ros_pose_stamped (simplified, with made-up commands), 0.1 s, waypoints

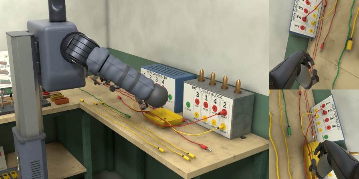R 467 -36 927, 28 -33 -90, 77 64 0, 6, tips 18 32 106, 18 62 108, 7 44 75, -10 40 66, -21 39 59. L 441 464 932, 20 45 -87, -90 43 1, 6, tips 17 -32 106, 18 -63 108, 6 -43 74, -10 -40 66, -21 -39 60. Base. Camera -403 -1475 1542, 46 84 -29, 87 -49 0
right_pose: {position: {x: 0.4674, y: -0.0361, z: 0.9268}, orientation: {x: 0.414, y: 0.883, z: -0.095, w: 0.201}}
right_gripper: {position: 0.0058}
right_thumb: {thumb_x: 0.0178, thumb_y: 0.0321, thumb_z: 0.1061}
right_index: {index_x: 0.0182, index_y: 0.0622, index_z: 0.1078}
right_middle: {middle_x: 0.0066, middle_y: 0.0437, middle_z: 0.0745}
right_ring: {ring_x: -0.0097, ring_y: 0.0399, ring_z: 0.0659}
right_little: {little_x: -0.0211, little_y: 0.0386, little_z: 0.0591}
left_pose: {position: {x: 0.4407, y: 0.4640, z: 0.9317}, orientation: {x: -0.517, y: 0.818, z: 0.140, w: 0.212}}
left_gripper: {position: 0.0059}
left_thumb: {thumb_x: 0.0174, thumb_y: -0.0321, thumb_z: 0.1063}
left_index: {index_x: 0.0182, index_y: -0.0628, index_z: 0.1078}
left_middle: {middle_x: 0.0063, middle_y: -0.0434, middle_z: 0.0741}
left_ring: {ring_x: -0.0101, ring_y: -0.0400, ring_z: 0.0659}
left_little: {little_x: -0.0211, little_y: -0.0390, little_z: 0.0597}
base: {forward: 0.0000, left: 0.0000, turn_left: 0.000}

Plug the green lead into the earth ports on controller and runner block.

right_pose: {position: {x: 0.4408, y: 0.0177, z: 0.9117}, orientation: {x: 0.485, y: 0.845, z: -0.112, w: 0.196}}
right_gripper: {position: 0.0060}
right_thumb: {thumb_x: 0.0177, thumb_y: 0.0321, thumb_z: 0.1060}
right_index: {index_x: 0.0182, index_y: 0.0619, index_z: 0.1077}
right_middle: {middle_x: 0.0066, middle_y: 0.0438, middle_z: 0.0747}
right_ring: {ring_x: -0.0097, ring_y: 0.0411, ring_z: 0.0649}
right_little: {little_x: -0.0208, little_y: 0.0386, little_z: 0.0592}
left_pose: {position: {x: 0.4157, y: 0.5044, z: 0.9176}, orientation: {x: -0.592, y: 0.762, z: 0.164, w: 0.205}}
left_gripper: {position: 0.0063}
left_index: {index_x: 0.0182, index_y: -0.0625, index_z: 0.1077}
left_middle: {middle_x: 0.0063, middle_y: -0.0436, middle_z: 0.0739}
left_ring: {ring_x: -0.0101, ring_y: -0.0399, ring_z: 0.0659}
left_little: {little_x: -0.0208, little_y: -0.0389, little_z: 0.0597}
base: {forward: -0.0004, left: 0.0000, turn_left: 0.000}
